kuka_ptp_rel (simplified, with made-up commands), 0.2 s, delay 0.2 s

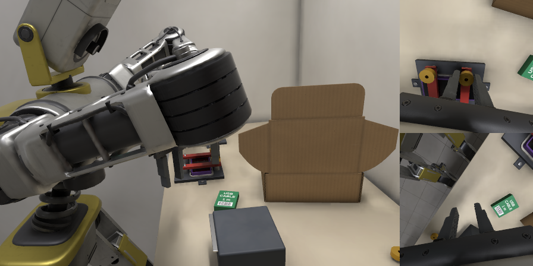R joints 108 18 -91 130 -74 83 -31, 241 -20 112, 0 0 -100, 62 79 0, 32. L joints -55 133 48 128 100 -65 -117, 343 191 52, 0 0 -100, -12 -99 0, 27. Torso joints 363. Base. Camera 333 -579 423, -4 94 -35, 100 1 -9

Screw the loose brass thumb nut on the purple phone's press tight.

L: PTP_REL {A1 -0.40, A2 -0.31, A3 0.45, A4 -0.03, A5 -0.21, A6 -0.33, A7 -18.64}
L: GRIP(16.8)
